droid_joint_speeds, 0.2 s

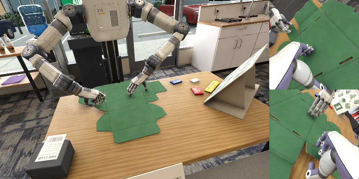R joints 38 49 -62 88 100 -55 -72, 473 -183 30, 1 10 -99, 2 99 10, 29, tips 16 16 107, 16 77 107, 6 43 74, -10 40 66, -22 39 60. L joints 52 46 -91 103 84 -36 -44, 403 86 15, 2 -4 -100, -1 100 -4, 96, tips 14 13 122, 21 -106 124, 4 -105 125, -13 -107 122, -28 -104 102. Torso joints 780. Base. Camera 1178 -124 528, -83 20 -53, 28 96 -7

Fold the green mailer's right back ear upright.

[0.03, -0.04, -0.02, 0.07, -0.09, 0.02, 0.14, 0.70, 0.000, 0.000, 0.000, 0.000, 0.000, 0.000, 0.000, 0.000, 0.000, 0.000, 0.000, 0.000, 0.000, 0.000, 0.000, 0.00, 0.00, 0.00, 0.00, -0.01, 0.00, 0.01, 0.08, 0.000, 0.000, 0.000, 0.000, 0.000, 0.000, 0.003, -0.005, 0.000, 0.000, 0.000, 0.000, 0.000, 0.000, 0.000, 0.000, 0.000, 0.000, 0.00]
